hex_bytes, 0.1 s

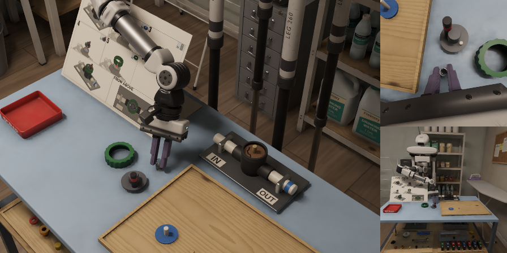R -87 989 916, -18 89 -42, -92 -1 39, 16. Base. Camera 1018, -1 69 73, 100 1 0

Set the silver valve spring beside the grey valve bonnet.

800800800800800800FFF800800800
